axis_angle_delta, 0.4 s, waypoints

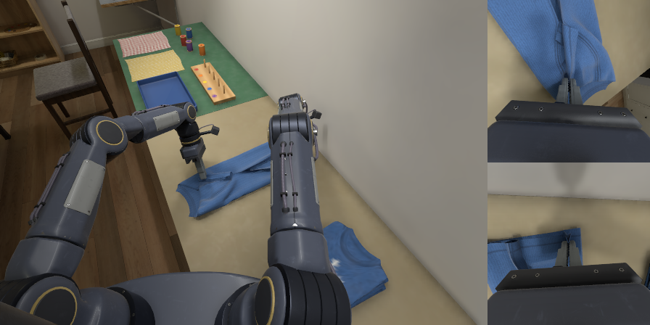R 636 -348 803, -18 -29 -94, -85 -43 30, 3. L 560 16 814, -42 -22 -88, -91 7 42, 3. Base. Camera -38 -123 1559, 66 0 -75, -3 -100 -2

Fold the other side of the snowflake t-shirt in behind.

right position: 0.0 0.0 0.0; rotation: -0.86 0.45 0.24 0.1; gripper: 0.0
left position: 0.4 0.1 -0.2; rotation: 0.62 -0.40 -0.67 0.1; gripper: 0.0
base: 0.0 0.0 0.0
